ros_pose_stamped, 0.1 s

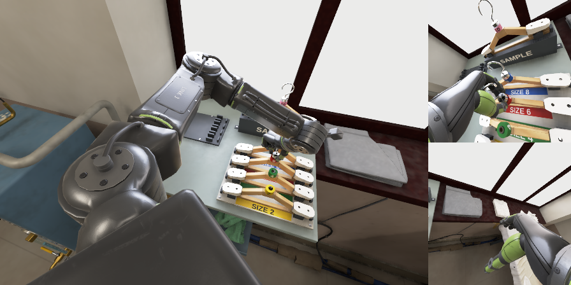R 579 -114 399, 0 0 -100, 100 0 0, 96, tips 15 -12 123, 21 106 124, 4 106 125, -13 107 122, -28 104 102. L 486 273 125, 0 0 -100, -43 -90 0, 19, tips 15 -29 125, 24 -63 126, 6 -62 126, -10 -40 66, -21 -39 59. Base. Head 54 48. Camera 71 65 640, 39 54 -74, 81 -59 0
right_pose: {position: {x: 0.5786, y: -0.1136, z: 0.3993}, orientation: {x: -0.707, y: -0.707, z: 0.001, w: 0.000}}
right_gripper: {position: 0.0960}
right_thumb: {thumb_x: 0.0149, thumb_y: -0.0120, thumb_z: 0.1231}
right_index: {index_x: 0.0211, index_y: 0.1056, index_z: 0.1242}
right_middle: {middle_x: 0.0039, middle_y: 0.1063, middle_z: 0.1253}
right_ring: {ring_x: -0.0125, ring_y: 0.1067, ring_z: 0.1216}
right_little: {little_x: -0.0282, little_y: 0.1044, little_z: 0.1022}
left_pose: {position: {x: 0.4860, y: 0.2727, z: 0.1245}, orientation: {x: -0.976, y: 0.218, z: 0.000, w: 0.002}}
left_gripper: {position: 0.0189}
left_thumb: {thumb_x: 0.0150, thumb_y: -0.0286, thumb_z: 0.1249}
left_index: {index_x: 0.0244, index_y: -0.0630, index_z: 0.1262}
left_middle: {middle_x: 0.0058, middle_y: -0.0619, middle_z: 0.1258}
left_ring: {ring_x: -0.0098, ring_y: -0.0401, ring_z: 0.0658}
left_little: {little_x: -0.0210, little_y: -0.0391, little_z: 0.0592}
base: {forward: 0.0000, left: 0.0000, turn_left: 0.000}
head: {pan: 0.944, tilt: 0.833}

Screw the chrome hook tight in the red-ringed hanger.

right_pose: {position: {x: 0.5787, y: -0.1137, z: 0.3993}, orientation: {x: -0.707, y: -0.707, z: 0.001, w: 0.000}}
left_pose: {position: {x: 0.4864, y: 0.2739, z: 0.1233}, orientation: {x: -0.926, y: 0.378, z: 0.001, w: 0.001}}
left_gripper: {position: 0.0011}
left_thumb: {thumb_x: 0.0181, thumb_y: -0.0576, thumb_z: 0.1123}
left_index: {index_x: 0.0219, index_y: -0.0490, index_z: 0.1201}
left_middle: {middle_x: 0.0058, middle_y: -0.0498, middle_z: 0.1192}
left_ring: {ring_x: -0.0098, ring_y: -0.0401, ring_z: 0.0633}
left_little: {little_x: -0.0210, little_y: -0.0391, little_z: 0.0572}
